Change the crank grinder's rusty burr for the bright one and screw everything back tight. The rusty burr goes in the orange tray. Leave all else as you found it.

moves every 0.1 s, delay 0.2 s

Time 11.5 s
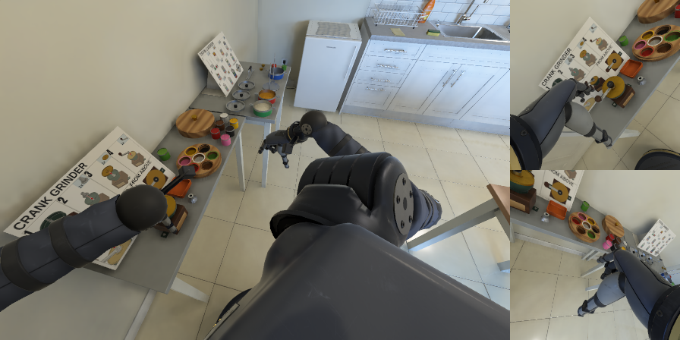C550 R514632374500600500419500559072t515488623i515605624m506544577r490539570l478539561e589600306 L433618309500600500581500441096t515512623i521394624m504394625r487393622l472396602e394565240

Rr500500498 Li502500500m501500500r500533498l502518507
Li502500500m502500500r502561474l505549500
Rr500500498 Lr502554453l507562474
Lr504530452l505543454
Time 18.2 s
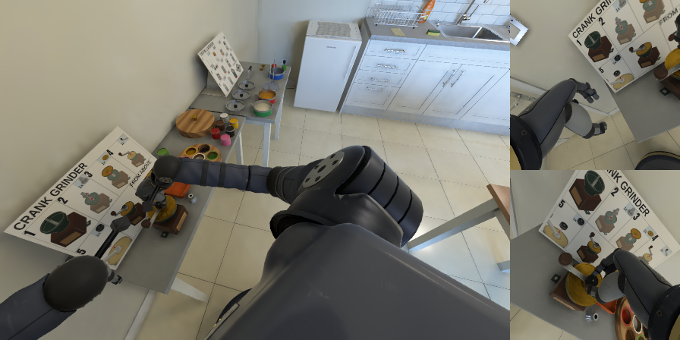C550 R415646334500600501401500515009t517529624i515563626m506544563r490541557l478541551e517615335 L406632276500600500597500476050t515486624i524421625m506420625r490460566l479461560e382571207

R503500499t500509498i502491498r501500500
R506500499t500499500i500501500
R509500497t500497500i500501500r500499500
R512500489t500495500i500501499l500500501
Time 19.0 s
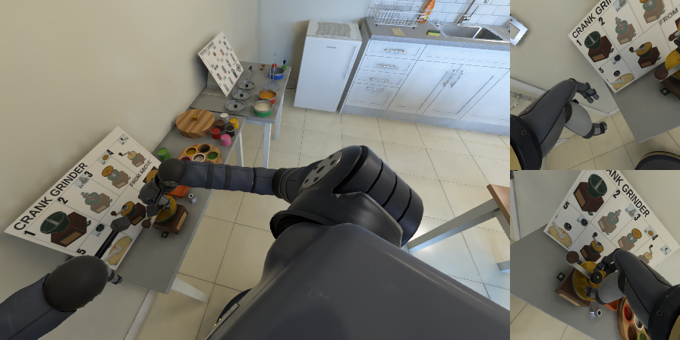C550 R420646329500600500401500515021t517524624i514576626m506545563r490541557l478542551e523616334 L406632276500600500597500476050t515486624i524421625m506420625r490460566l479461560e382571207

R508500525500500500500t499499500i500497499m500500506l501499506
R494501524m500500505r500500502
R483501516i498504501m500499504r500500502
R479501500i498507501m500500502r500500502l500500502
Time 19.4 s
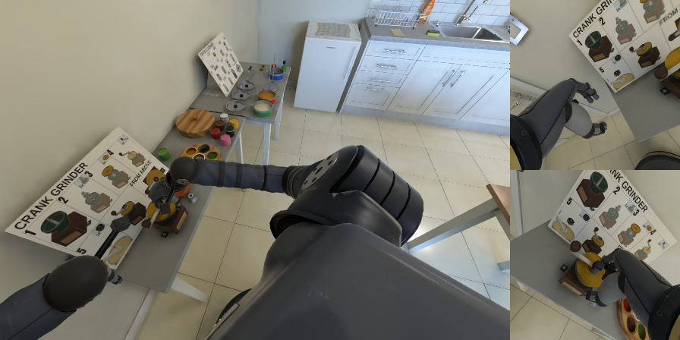C550 R425646335500600500401500514020t516520624i517568624m506544571r490540562l479539556e526614337 L406632276500600500597500476050t515486624i524421625m506420625r490460566l479461560e381571207

R481501485i498510502r500500502
R492501475i500509502
R505500472r500501501
R517500485
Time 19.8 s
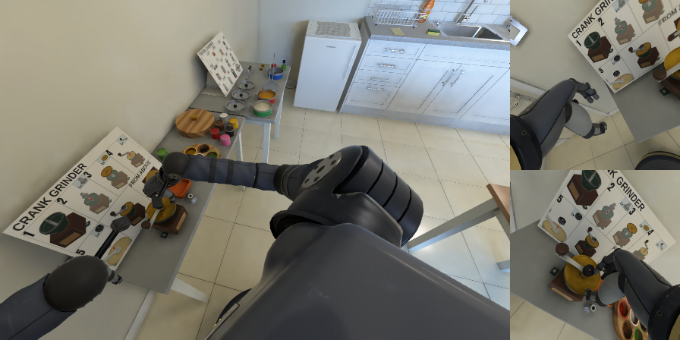C551 R418646333500600500401500515025t515520624i513577625m506544574r490540565l479539559e520615334 L406632276500600500597500476050t515486624i524421625m506420625r490460566l479461560e382571206

R523500500i501495500
R517500515i500494499
R507501525i500494499
R494501526i498498499
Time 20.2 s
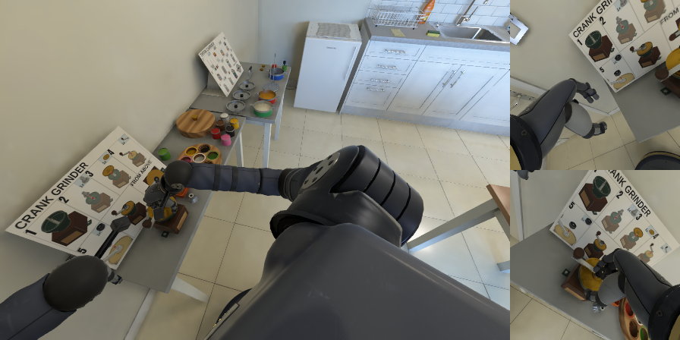C550 R425646330500600500401500514025t515520624i516577626m506544574r490541566l479539559e527615336 L406632277500600500597500476050t515486624i524421625m506420625r490460566l479461560e382571207

R483501516
R478500500i498506501
R480500485i499508502
R492501475i499508502
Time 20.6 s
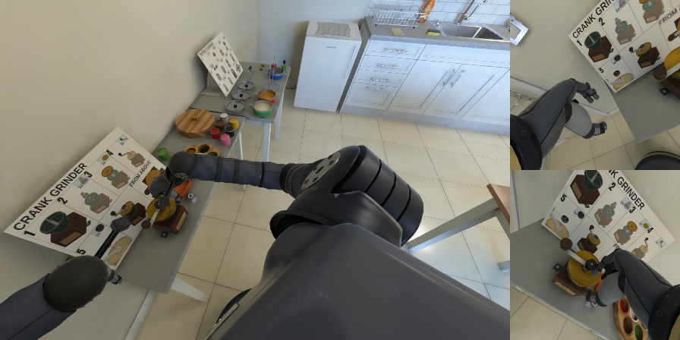C550 R423646337500600500401500515020t515520624i516566624m506544574r490541566l479539559e525614337 L406632276500600500597500476050t515486624i524421625m506420625r490460566l479461560e381571207

R505501471i500502500
R516500484
R522499499i502493499
R517500515i501494500
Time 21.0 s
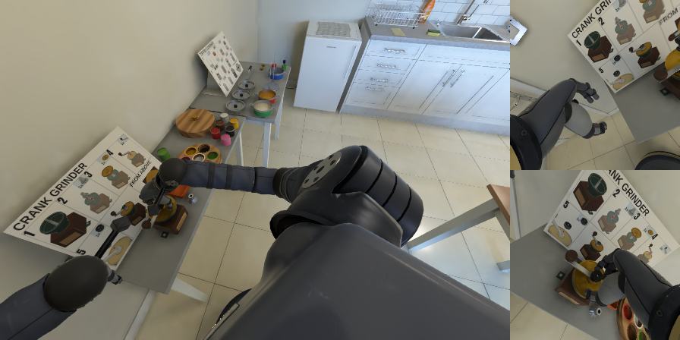C550 R420646330500600500401500515027t515521624i513581626m506544574r490541566l479539559e522616334 L406632276500600500597500476050t515486624i524421625m506420625r490460566l479461560e383571207

R508501526i500493499
R495501526i499497500
R483501516i499502500
R478500499i499504501
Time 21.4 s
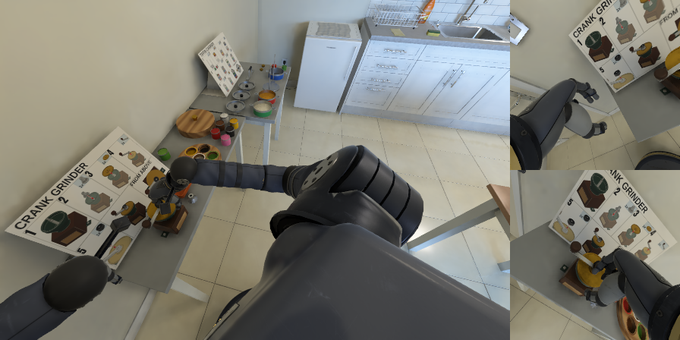C550 R425646335500600500401500514021t515520624i516569625m506544574r490541566l479539559e526614337 L406632276500600500597500476050t515486624i524421625m506420625r490460566l479461560e381571207

R480500484i499507501
R492500475i499508501
R505500471
R517500483
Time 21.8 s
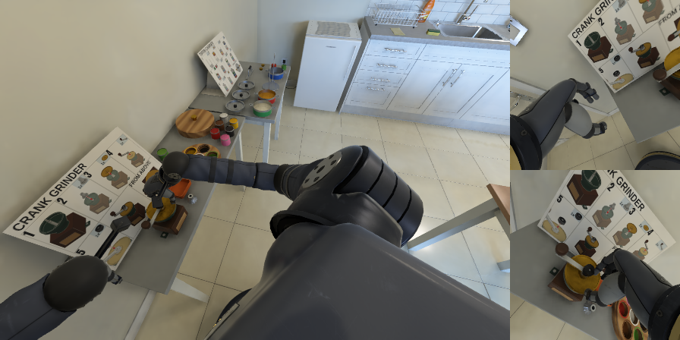C551 R418646334500600500401500515024t515520624i513576626m506544574r490541566l479539559e520615334 L406632276500600500597500476050t515486624i524421625m506420625r490460566l479461560e382571206

R522500499i502493500
R517500515i502493500
R508500525i500493499
R495501526i499497499
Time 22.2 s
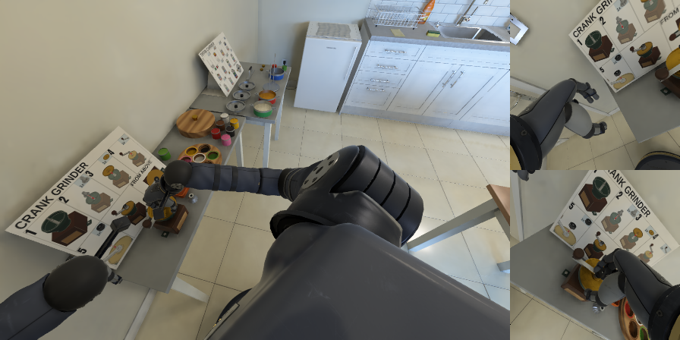C550 R424645329500600500401500514025t515520624i515578626m506544574r490541566l479539559e526616335 L406632277500600500597500476050t515486624i524421625m506420625r490460566l479461560e382571208

R483501517i498503500
R478500499
R481500484i498507501
R493500475i499507501
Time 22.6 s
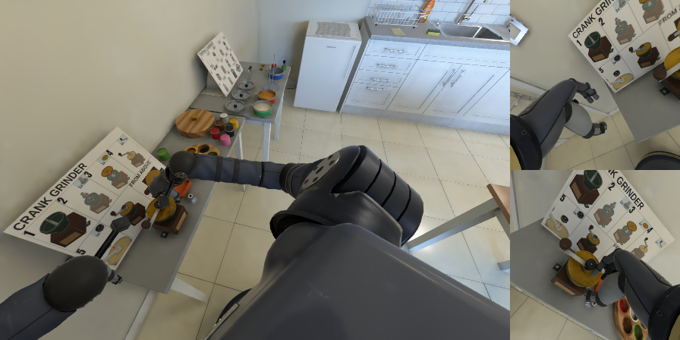C550 R422646337500600500401500515019t515520624i516566624m506544574r490541566l479539559e524614337 L406632276500600500597500476050t515486624i524421625m506420625r490460566l479461560e382571206

R506500474i500503500
R517500485i501497500
R523500499i502493500
R518500514i501491500
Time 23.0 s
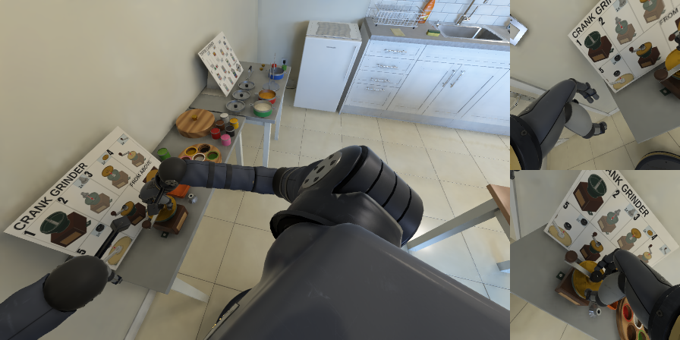C550 R420645329500600500401500515026t515521624i514580626m506544574r490541566l479539559e524616334 L406632276500600500597500476050t515486624i524421625m506420625r490460566l479461560e383571207

R508501525i500491499
R495501526
R483501517i498503500 L499501502
R478500499i498505501
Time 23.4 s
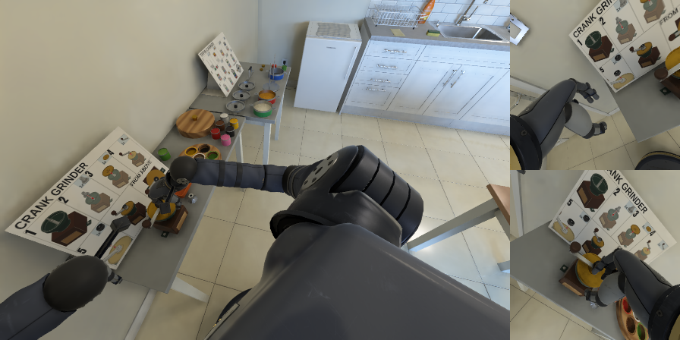C550 R425645335500600500401500514020t515520624i516567625m506544574r490541566l479539559e526614338 L406632276500600500597500476050t515486624i524421625m506420625r490460566l479461560e381571207

R481500484i499507501
R494500476i500504501
R508500475 L501499498
R518500487
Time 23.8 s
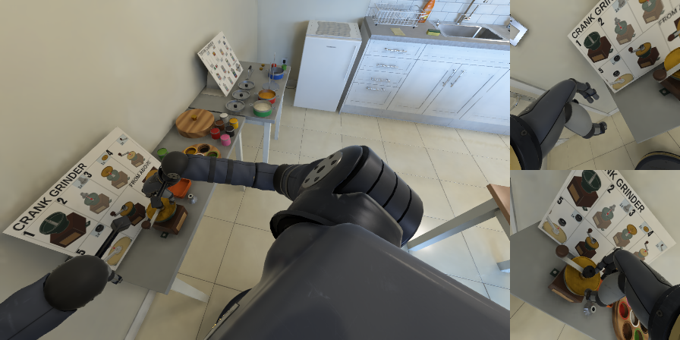C550 R418645333500600500401500515024t515521624i514576626m506544574r490541566l479539559e521615335 L406632276500600500597500476050t515486624i524421625m506420625r490460566l479461560e383571206

R522500501i501495499
R516500515
R506501524i500498499
R493501521
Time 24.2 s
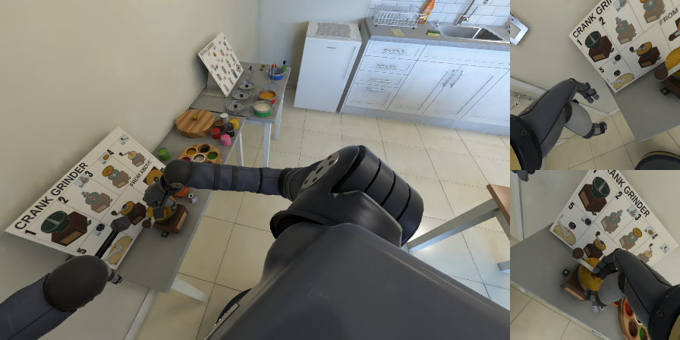C550 R425645330500600500401500515022t515520624i516572625m506544574r490541566l479539559e527615336 L406632276500600500597500476050t515486624i524421625m506420625r490460566l479461560e382571207

R482500514i499504501
R477500500i499505501
R478500489i499505501
R484500489
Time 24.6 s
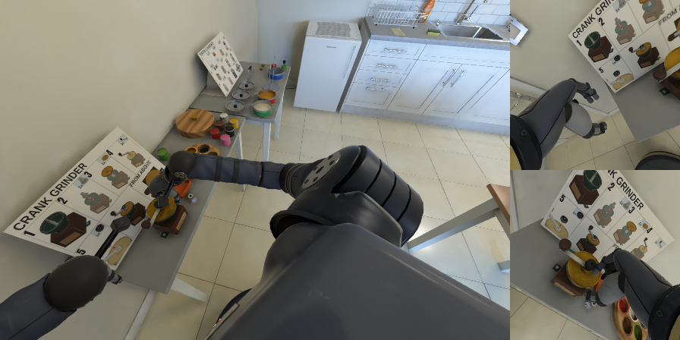C550 R421645337500600500401500515022t515520624i515571625m506544574r490541566l479539559e522614337 L406632276500600500597500476050t515486624i524421625m506420625r490460566l479461560e382571207

R490500494
Ri500499500
hold
L500500500
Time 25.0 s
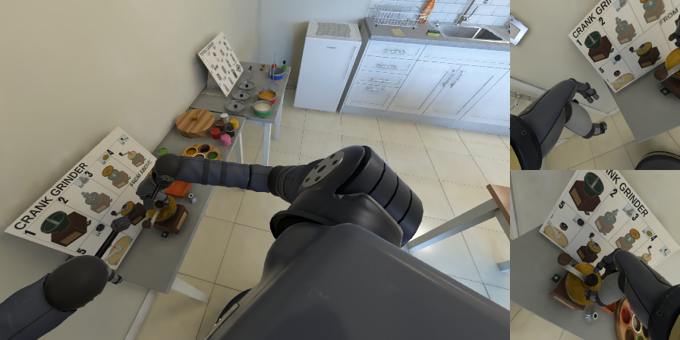C550 R415645334500600500401500515024t515520624i515575626m506544574r490541566l479539559e517614335 L406632276500600500597500476050t515486624i524421625m506420625r490460566l479461560e382571207

hold
Rt500503501i501495500
Rt500504501i501494500
R500500500t500504500i500494500
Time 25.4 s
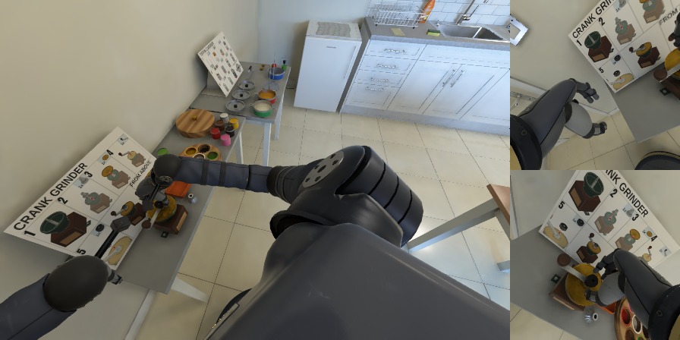C550 R415646334500600500401500515023t515520624i515574626m506544574r490541566l479539559e517614335 L406632276500600500597500476050t515486624i524421625m506420625r490460566l479461560e382571207

Rt500506500i500494500
R499499500t500506500i500494500
Ri500494500
Rt500503499i500496499
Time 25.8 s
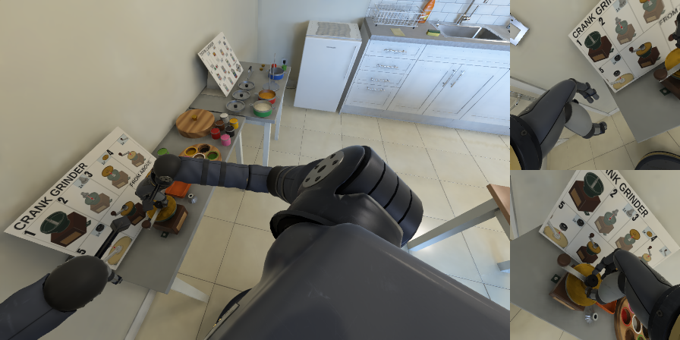C550 R415645334500600500401500515014t515526625i515566626m506544574r490541566l479539559e517614335 L406632276500600500597500476050t515486624i524421625m506420625r490460566l479461560e382571207

Rt501510497i501490497m500500498r500500499l500500499
Rt501516495i502484495m500500497r500500497l501500497
Rt502518494i503483494m500500497
R500499500t502519495i503482494m500500497r500500497
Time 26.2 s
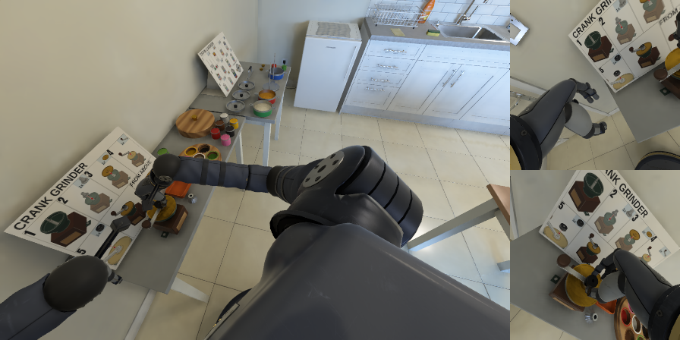C550 R414645334500600500401500515012t515527624i515564626m506544573r490541565l479539559e517614335 L406632276500600500597500476050t515486624i524421625m506420625r490460566l479461560e382571207

R500493500t502518495m500500497r500500497l500500498
R501487500m500500497l500500498
R503482504500501500500m500500497r500500497l500501498
R508482511500502500500m500500497r500500497l501501498
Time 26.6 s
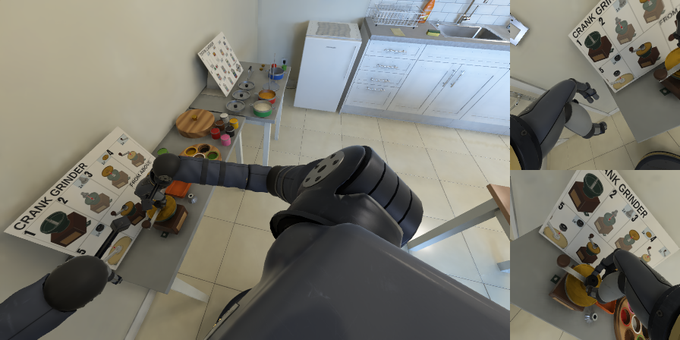C550 R414643334500600500401500515011t515528624i515563625m506544569r490540561l479539556e516614336 L406632276500600500597500476050t515486624i524421625m506420625r490460566l479461560e382571207

R516488524500502500500
R525496536500503499500m500500497r499501498l500501498
R529500541499503500500
R529501542499503500500 L501500502
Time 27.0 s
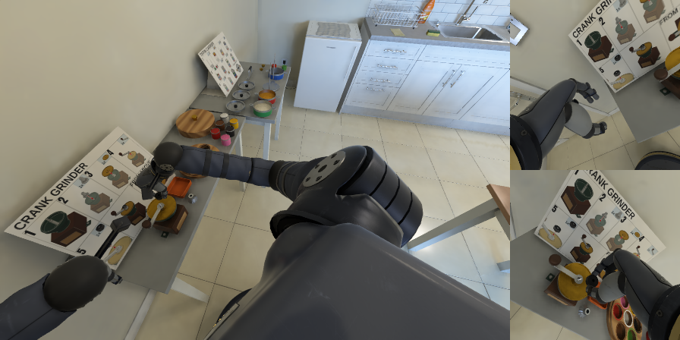C550 R418637340500600501401500517011t515528624i515563625m507544566r491540559l479540553e519612339 L406632276500600500597500476050t515486624i524421625m506420625r490460566l479461560e382571207

R529504542500503500500m500501498r500501499l500501499 L501499507
R528510540500503500500 L501498515
R522523533500504500500 L502497527e505497525
R516537525500505500500r500501499l500500499 L504496537
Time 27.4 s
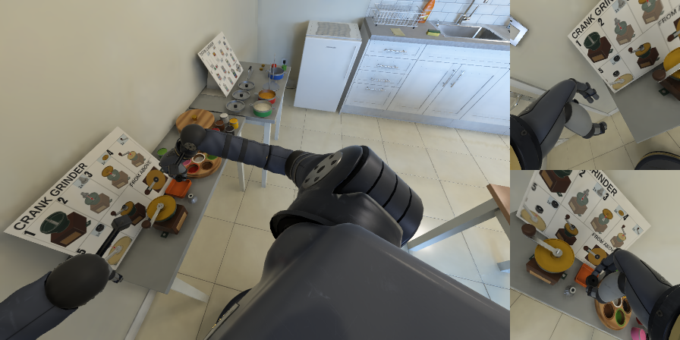C550 R433639360500600500403500522011t515528624i515563625m507545563r490542557l478542552e535606345 L406632279500600500597500476050t515486624i524421625m506420625r490460566l479461560e383572210

R509547513500504500500 L505495543
R503550504501503500500 L505495546
R500550500501503500500 L505495545
R500546499500503500500 L505496543e518496536
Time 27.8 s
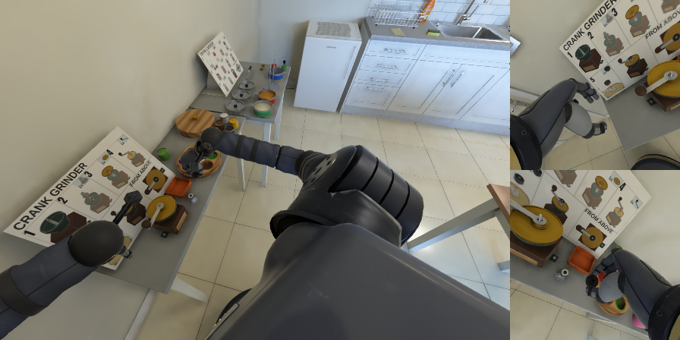C550 R438655369500600499404500528011t515528624i515563625m507545563r490543556l478542551e538609341 L408630295500600500597500476050t515486624i524421625m506420625r490460566l479461560e388571225

R500536499 L504503536
R500525499501501500500 L504512526
R500516499501501500500 L502515514
R500510499 L500514504
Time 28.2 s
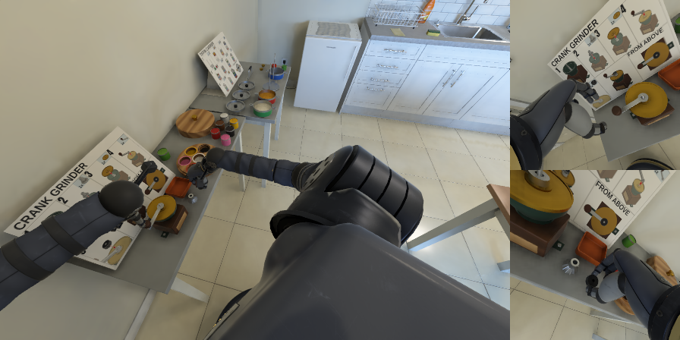C550 R438674369500600499405500531011t515528624i515563625m507545563r490543556l478542551e536614336 L410630313500600499597500476050t515486624i524421625m506420625r490460566l479461560e395572238

R499505499 L499508500
hold
hold
hold
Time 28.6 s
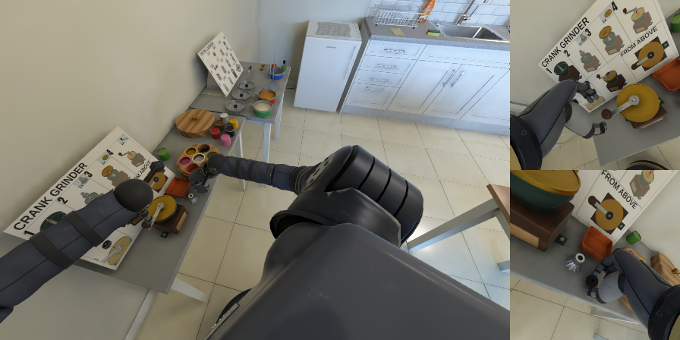C550 R439678369500600500405500532011t515528624i515563625m507545563r490543556l478542551e535615335 L410635316500600500597500476050t515486624i524421625m506420625r490460566l479461560e396574239

hold
hold
hold
Rt501509498i501491498 L501506499500499500500t500494500i500505500m500505500
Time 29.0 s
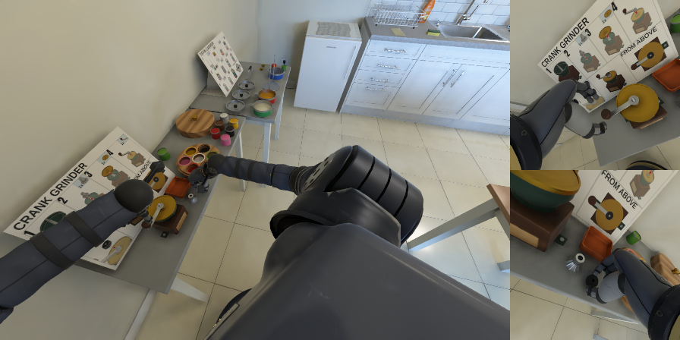C550 R438678369500600500405500532011t515528624i515563625m507545563r490543556l478542551e535615335 L410635315500600500597500476050t515486624i524421625m506420625r490460566l479461560e396574239

Rt500499500i500499500 L502512499500498500500
Rt500498500i500501500 L502517500i500505500
Rt500497500i500502500 L501519500500499500500t500496500i500505500m500505500e504506502
Rt500497500i500504500 L501517500500499500500t500497500i500505500e504506502
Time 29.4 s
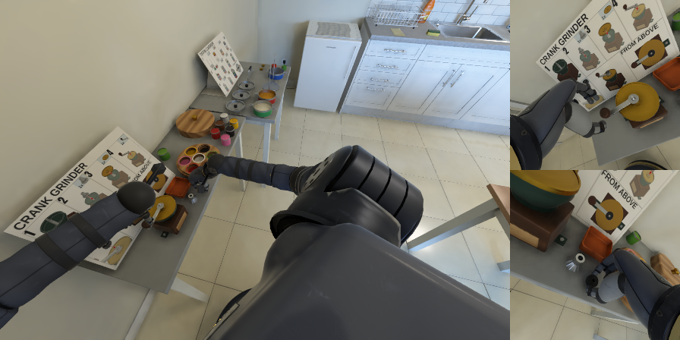C550 R438678369500600500405500532013t515526625i515564626m507545563r490543556l478542551e535615335 L410639315500600500598500478041t515481624i524425625m506425625r490460566l479461560e398577240

Rt500493500i500509500m500500502r500499502l500499501 L500511500t500497500i500505500m500504500
Rt500493500i500510500m500498507r500497503l501497503 L500505500500499500500t500497500i500505500m500504500
R500497500m500498507r500498506l500499504 Lt500496500i500505500m500504500
R500490500m500499507r500499504l500499503 Li500505500m500504500
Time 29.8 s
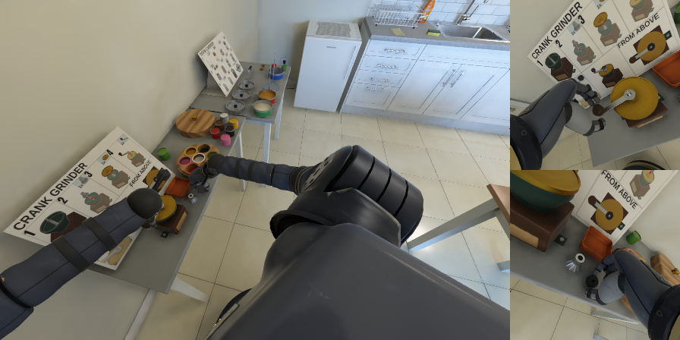C550 R438678369500600500405500532019t515523624i515569626m507545563r490542556l478542551e535615335 L411645315500600500598500479033t515478624i524430625m506429625r490460566l479461560e399578240

R500482500m500500505r500500503l501500506 L500500499t500496500i500505500m500504500
R500472499r500500502 Lt500496500i500505500m500504500
R500463500m500500502r500500502 Lt499496500i500505500m500504500
R499459503r500500502 Lt499501500i500500499m500504500
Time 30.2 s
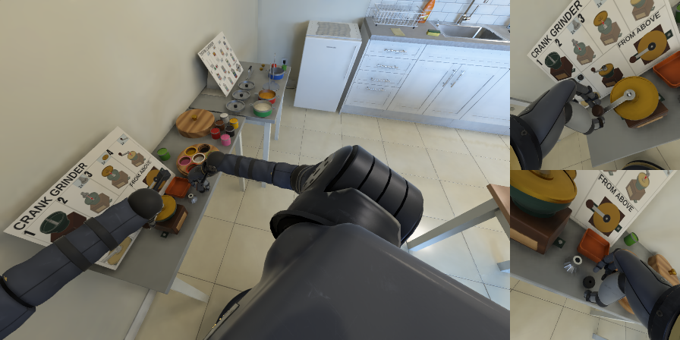C550 R438674369500600500405500532027t515518624i515576626m507543572r490540562l478539556e536614336 L411645315500600500598500480024t516474624i524436625m506434625r490460566l479461560e399579240

R498459507r500500502 L500500500i500500499m500504500
R496458513r500500502 Lt500501500m500505500
R494458519 L500499500t500495499i500501500m500501499
R493460522 L500495500t501487497i499505499m500503498r500500497l500500498
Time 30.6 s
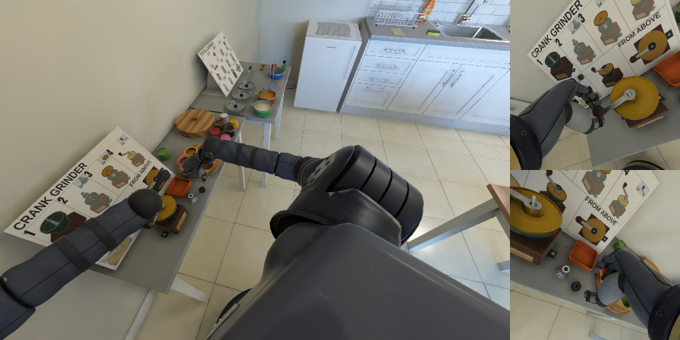C550 R438654371500600500405500532027t515517624i515576626m507543574r490540565l479540559e537608343 L411645315500600500598500480021t515475625i524438625m506439625r490460566l479461560e399579240

R493465522 L500490500t501486497l501500497
R494474516 L500487500m500505498r500500497
R496483510 L499485499t500488497i499507498m500506498r500500497l501499497
R498491504 L499483498t501486496i498510497m500506497r500500497
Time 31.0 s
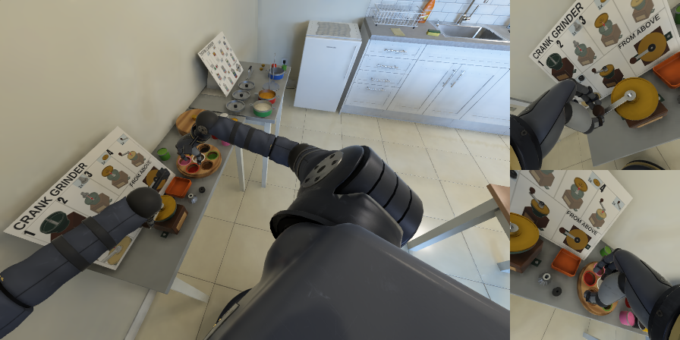C550 R435637381500600500405500532027t515517624i515576626m507543574r490540566l479540559e532602348 L411642315500600500598500479018t516471624i524437625m506439625r490460564l479461558e398577240

L499482496m500504498r500500497l500500498
L497485486t502491498i499508498m500501500r500500497l500500498e489490490
R500500500 L494490474500501500500t500496499i500502500m500502500l500500498e483491479
R500500500 L490495465t499508504i501496502m500498503r500500506l500501505e481496471
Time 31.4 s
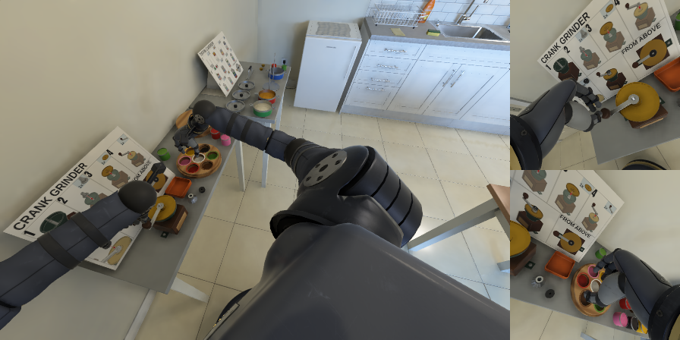C550 R434634383500600500405500532027t515517624i515576626m507543574r490540566l479540559e530601349 L410636315500600500598500480000t516460621i522445623m506445622r490460561l479460555e397575239

L493498475t499506504i501499502m500500503l500501506
L498500491t499503503i501500502m500501502
Lt500496500i500503500m500504500
Lt500494500i500505500m500505500
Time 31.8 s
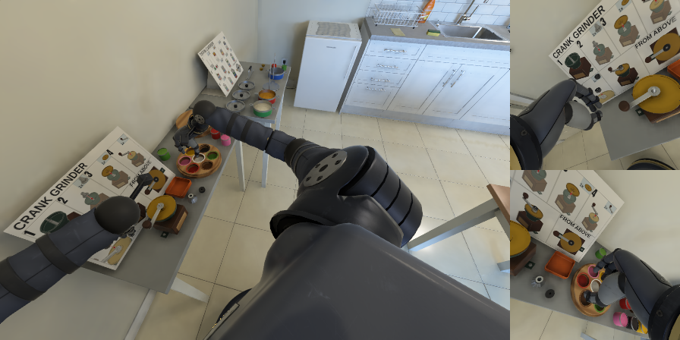C550 R434634383500600500405500532027t515517624i515576626m507543574r490540566l479540559e531601350 L408633303500600500598500479005t515463624i523443625m506444625r491460564l479461558e390573230

L501500502t500505500i500494500m500492500
L502500507t500516500i500484500m500482500
L504500515500499500500t500524500i501477500m500476500
L508500524t500520500i500480500m500481500
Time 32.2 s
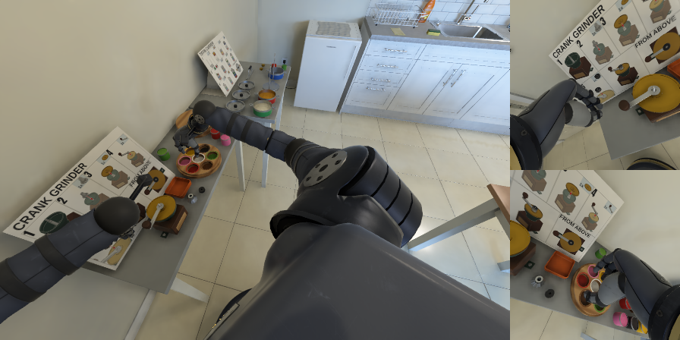C550 R434634383500600500405500532027t515517624i515576626m507543574r490540566l479540559e530601349 L408633304500600500598500479004t515463625i524444626m506444625r490460566l479461559e391573231

L509502527500499500500
L507505520500498500500
L504506511
L501503504
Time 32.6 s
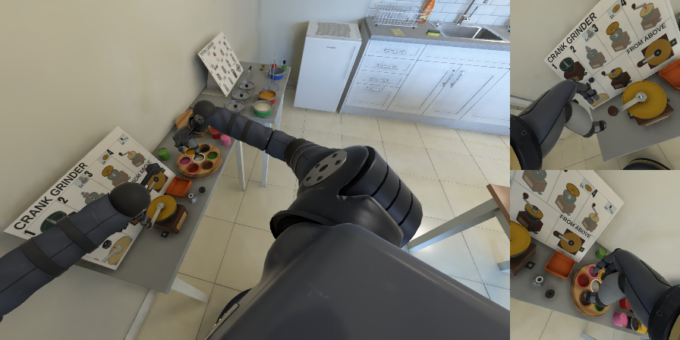C550 R434634383500600500405500532027t515517624i515576626m507543574r490540566l479540559e530601349 L410634313500600499598500480048t515484625i524422626m506422625r490460566l479461559e395574238

hold
hold
hold
hold
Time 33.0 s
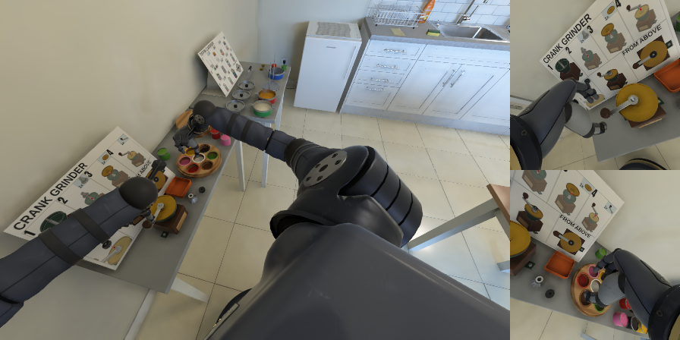C550 R434634383500600500405500532027t515517624i515576626m507543574r490540566l479540559e531601349 L411635316500600500598500481050t515486625i524420626m506421625r490460566l479461559e398575241

hold
hold
hold
hold
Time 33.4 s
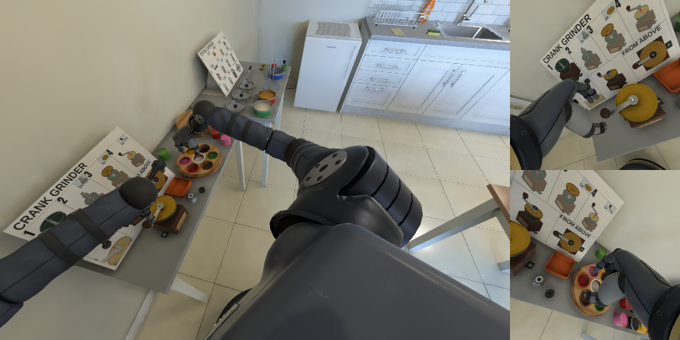C550 R434634383500600500405500532027t515517624i515576626m507543574r490540566l479540559e530601349 L411635316500600500598500481050t515486625i524420626m506421625r490460566l479461559e398575241

hold
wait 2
L500506499t500493500i500505500m500505500
L499512499
L499517500500499501500t500494500i500505500m500505500e503505501
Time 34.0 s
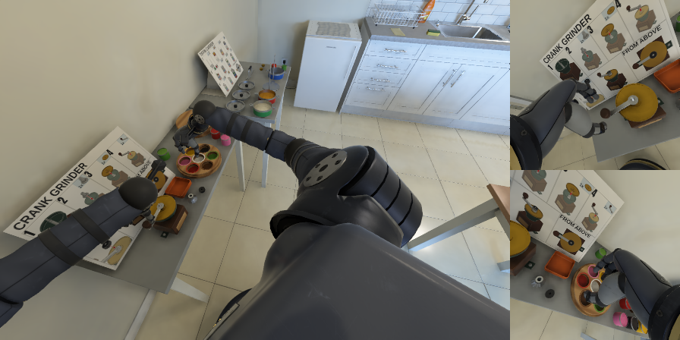C550 R434634383500600500405500532027t515517624i515576626m507543574r490540566l479540559e530601349 L411635316500600500598500481050t515486625i524420626m506421625r490460566l479461559e398575241

L500519500t500495500i500506500m500505500
L501516500t500496500i500506500m500505500
L500511499t500496500i500506500m500505500
L500505499t500495500i500506500m500505500
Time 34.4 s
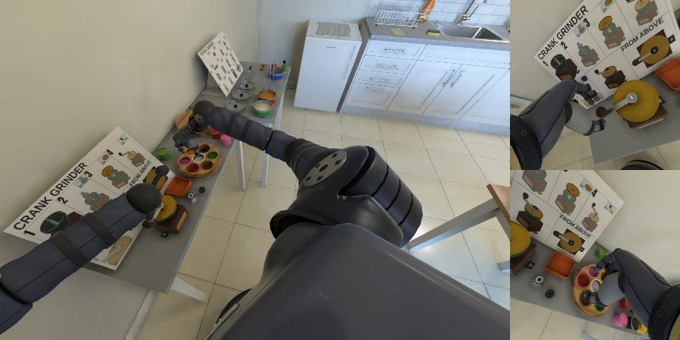C550 R434634383500600500405500532027t515517624i515576626m507543574r490540566l479540559e531601349 L411642316499600500598500482037t515479625i524427626m506427625r490460566l479461559e399577241

Lt500495500i500506500m500505500
L500500500t500495500i500506500m500505500
Lt500495500i500506500m500505500
Lt500500499i500502500m500505500
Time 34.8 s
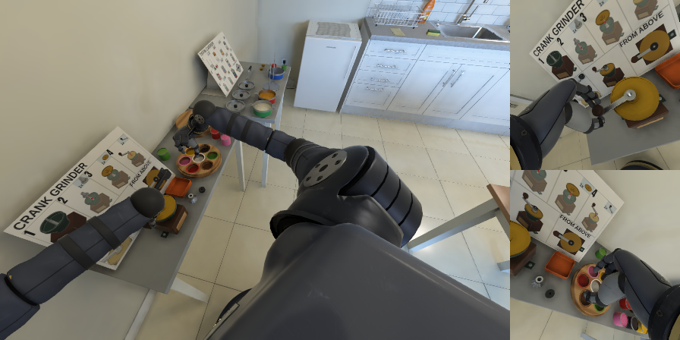C550 R434634383500600500405500532027t515517624i515576626m507543574r490540566l479540559e531601349 L411645315499600500598500482024t515473625i524435626m506434625r490460566l479461559e400579241

Lt500498499i500503499m500501500
Lt501489497i499506498m500503498r500500499l500500499
Lt501480495i498509497m500506497r500500497l501500497
hold
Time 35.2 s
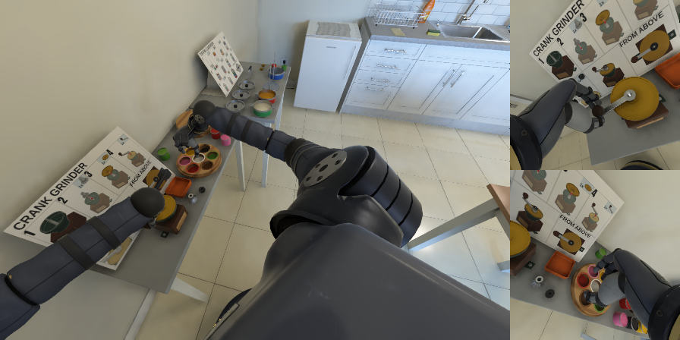C550 R434634383500600500405500532027t515517624i515576626m507543574r490540566l479540559e531601349 L411645315499600500598500482020t515473624i524438626m506437626r490460566l479461559e400579241

Li498509497m500507497r500500497l501499497
Lt502483495i499510497r500500497l501499497
Lm500508497
Lt502482495r500500497l500500498
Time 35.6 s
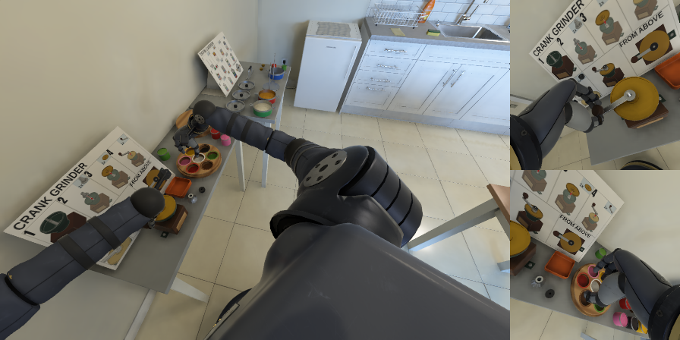C550 R434634383500600500405500532027t515517624i515576626m507543574r490540566l479540559e530601349 L411645315499600500598500482018t515470624i524438626m506437625r490460562l479461556e400579241

Lt502481494i498510497r500500497l500500498
L500499500i497511497l500500498
L500495500i497511496m499509496r499499498l500499498
L500491500t502480493
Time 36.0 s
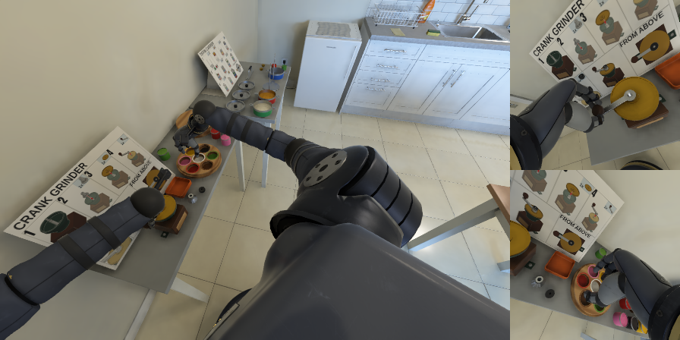C550 R434634383500600500405500532027t515517624i515576626m507543574r490540566l479540559e531601349 L411645315499600500598500482017t515470624i525438626m507437625r491460559l479460553e400579241

L500489499i498512496
L500487499t502478493m500509496r500499499l500499499
L500486499i498513496
L500485499t502478492m500510496r500499499
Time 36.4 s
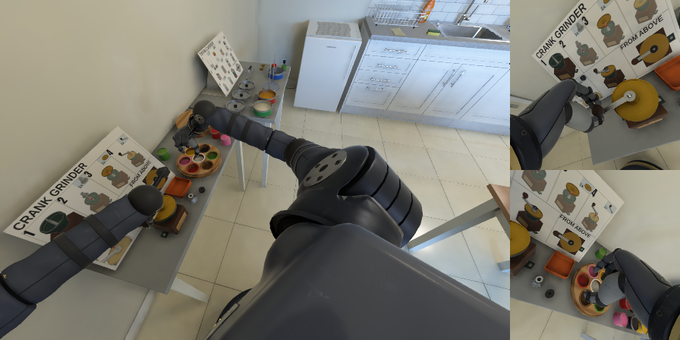C550 R434634383500600500405500532027t515517624i515576626m507543574r490540566l479540559e531601349 L411641315499600500598501482017t515470624i524438626m506438625r490459557l479459552e399577241

L498484493t502477492r500498499e492489495
L495485483500501500500
L491491469
L488498458500501499500
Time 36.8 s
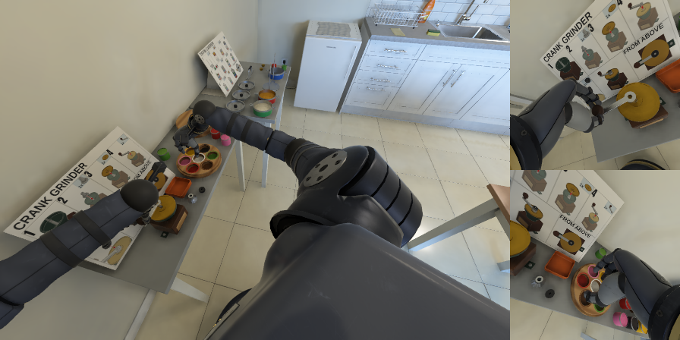C550 R434634383500600500405500532027t515517624i515576626m507543574r490540566l479540559e530601349 L410635313499600500598501482017t515470624i524438626m506438625r490458556l478458551e395573238

L487507456500501499500e480500462
L488516460500501500500
L493529474500502500500
L497542488
